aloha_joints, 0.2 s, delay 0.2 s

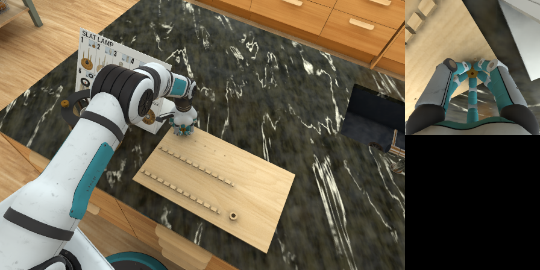R joints -20 72 65 0 43 7, 674 224 23, 0 0 -100, 98 22 0, 21, tips 0 -18 147, 17 -6 146, 10 15 147, -11 16 147, -17 -5 147. Torso joints 913. Base. Camera 205 -214 954, 45 32 -83, 66 -75 7
[-0.348, 1.248, 1.143, 0.000, 0.750, 0.127, 0.13, 0.000, -0.018, 0.147, 0.017, -0.006, 0.146, 0.010, 0.015, 0.147, -0.011, 0.016, 0.147, -0.017, -0.005, 0.147, 0.913, 0.000, 0.000, 0.000]

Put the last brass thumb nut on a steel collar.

[-0.347, 1.239, 1.149, 0.000, 0.752, 0.126, 0.03, 0.000, -0.011, 0.143, 0.011, -0.003, 0.143, 0.005, 0.008, 0.143, -0.006, 0.007, 0.143, -0.006, -0.002, 0.142, 0.913, 0.000, 0.000, 0.000]
